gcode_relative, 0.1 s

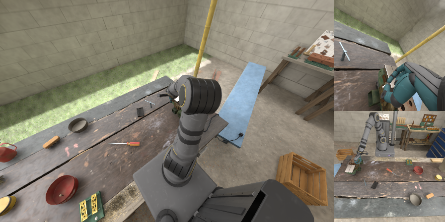R 414 -258 984, 3 3 -100, 66 -76 -1, 2, tips 15 28 90, 15 48 92, 5 37 57. Base. Head -38 52. Camera -1 112 1560, 49 -39 -78, -62 -78 0

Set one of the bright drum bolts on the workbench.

G91 G1 X1.2 Y7.0 Z-12.1 A-0.1 B-0.1 C-0.6 S0.0
